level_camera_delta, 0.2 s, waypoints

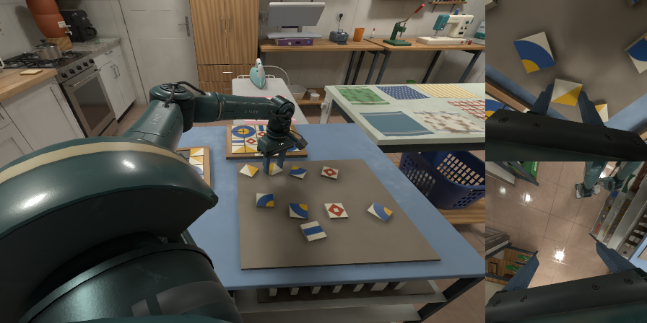R 437 166 -239, 0 100 0, -58 0 82, 110. L 102 472 576, -2 100 0, -85 -1 -53, 48. Base. Head 55 38. Camera 1407, 0 61 79, 100 0 0

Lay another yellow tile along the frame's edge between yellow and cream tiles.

L500499500500500500491 B500500500 E500500
